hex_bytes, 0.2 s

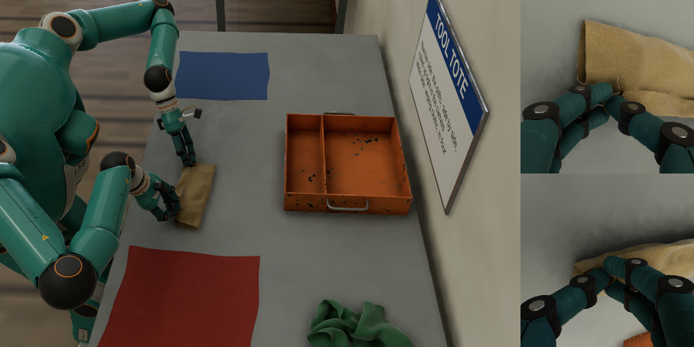R -223 979 839, 35 89 28, 4 -31 95, 0, tips 0 -7 147, 12 5 147, -12 5 148. L -202 986 1026, 29 86 -41, -4 -42 -91, 0, tips 0 7 146, 12 -4 147, -12 -5 147. Base. Camera 1022, 0 71 70, 100 0 0

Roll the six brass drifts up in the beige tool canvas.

82D81281B7BA7877FEFFF800800800800800800800800800800800800800800800FF7800800800800800800800800800800800800
